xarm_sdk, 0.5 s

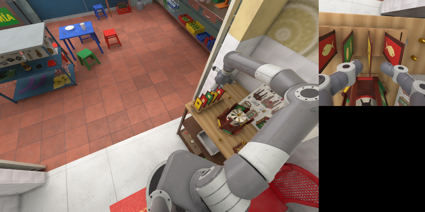R 743 35 186, 8 -6 -100, 81 -58 10, 29, tips 0 -27 176, 30 125 157, 0 25 178, -30 124 157. Base. Camera 23 185 924, 47 22 -86, 41 -91 -1
arm.set_servo_cartesian([743.0, 35.0, 186.0, 174.4, 0.1, 54.3])
arm.set_gripper_position(160)
arm.move_thumb(0.0, -27.0, 175.9)
arm.move_index(30.3, 125.0, 156.7)
arm.move_middle(0.0, 24.9, 178.2)
arm.move_ring(-30.3, 124.5, 157.1)
base.move(0.0, 0.0, 0.0)

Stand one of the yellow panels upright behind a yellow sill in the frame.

arm.set_servo_cartesian([744.5, 35.4, 178.9, 174.4, 0.0, 54.4])
arm.set_gripper_position(104)
arm.move_thumb(0.0, -22.0, 175.9)
arm.move_index(30.3, 124.7, 156.9)
arm.move_middle(0.0, 19.9, 178.2)
arm.move_ring(-30.3, 124.9, 156.5)
base.move(0.3, -0.1, 0.0)
